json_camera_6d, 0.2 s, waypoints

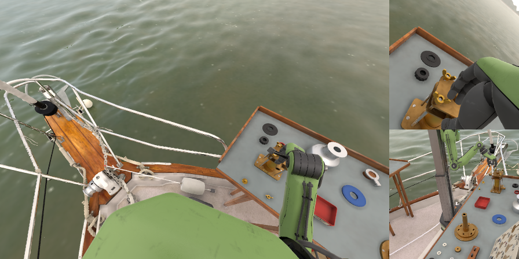R 379 126 577, 4 52 85, 70 -63 35, 31, tips 15 24 124, 24 70 125, 6 70 125, -10 40 66. Base. Camera 772, 0 -55 -83
{"arm": {"position": [0.379, 0.126, 0.577], "rotation": [-0.717, -0.583, 0.383, 0.697, -0.626, 0.351], "gripper": 0.031, "thumb": [0.015, 0.024, 0.124], "index": [0.024, 0.070, 0.125], "middle": [0.006, 0.070, 0.125], "ring": [-0.010, 0.040, 0.066]}, "base": [0.000, 0.000, 0.000]}

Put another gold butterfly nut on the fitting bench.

{"arm": {"position": [0.387, 0.105, 0.594], "rotation": [-0.716, -0.587, 0.378, 0.698, -0.609, 0.377], "gripper": 0.031, "thumb": [0.015, 0.024, 0.124], "index": [0.023, 0.070, 0.126], "middle": [0.006, 0.070, 0.125], "ring": [-0.010, 0.040, 0.066]}, "base": [0.000, 0.000, 0.000]}
